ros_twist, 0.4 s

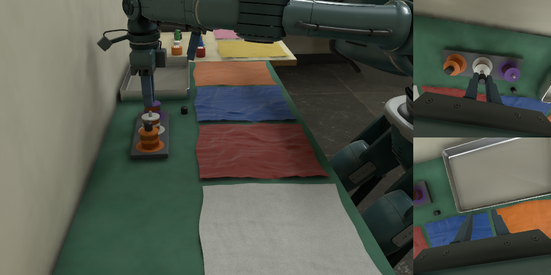R 477 -280 113, 25 0 -97, 1 -100 0, 40. L 575 21 93, -1 1 -100, -8 -100 -1, 17. Base. Camera 476 939 449, -3 -89 -45, -100 4 -1

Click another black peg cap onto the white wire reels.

right_twist: {linear: {x: 0.000, y: 0.000, z: 0.000}, angular: {x: 0.00, y: 0.00, z: 0.00}}
right_gripper: {position: 0.040}
left_twist: {linear: {x: 0.000, y: 0.000, z: -0.016}, angular: {x: 0.00, y: 0.00, z: 0.00}}
left_gripper: {position: 0.000}
cmd_vel: {linear: {x: 0.000, y: 0.000}, angular: {z: 0.000}}
